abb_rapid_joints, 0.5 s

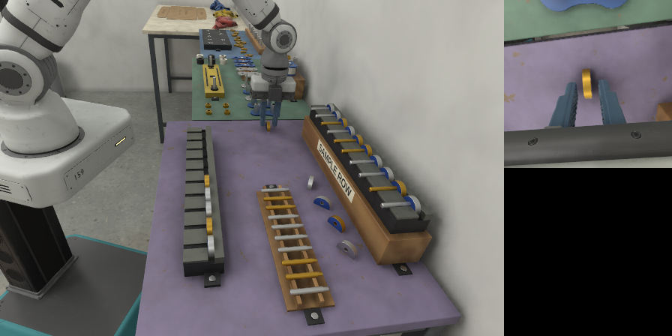R joints -31 36 100 0 45 100, 529 284 25, -1 0 -100, 93 36 -1, 24. Torso joints 433. Camera 653 -493 404, -17 81 -57, 97 25 7
MoveAbsJ [-31.0,35.7,99.9,0.5,44.9,99.6], vmax, fine, tool0;
g_MoveTo 23.9;
Set_torso [432.9];

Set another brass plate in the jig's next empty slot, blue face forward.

MoveAbsJ [-31.0,35.6,99.9,0.5,45.0,99.6], vmax, fine, tool0;
g_MoveTo 0.0;
